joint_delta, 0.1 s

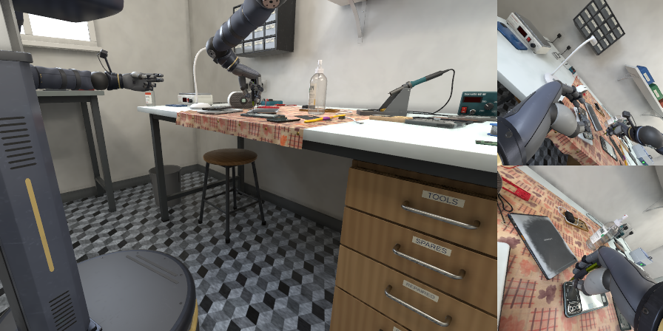R joints 71 26 -101 91 28 -92 116, 588 -165 822, 12 -14 -98, 76 -63 18, 6, tips 15 35 125, 24 58 126, 7 54 126, -10 40 65, -21 39 58. L joints -17 27 7 103 120 -36 -3, 471 229 904, 29 -96 0, -96 -29 0, 35, tips 15 -22 124, 24 -72 125, 6 -72 125, -10 -40 66, -22 -39 59. Torso joints 703. Base. Camera -283 -670 856, 82 49 -29, 52 -86 0

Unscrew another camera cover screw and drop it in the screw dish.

R486469526459522443539494t501503499i499497499m500499500r500500499l500500499 L500500500501500501500499t500500500i500500500m500500500r500500500l500500499 B500500500
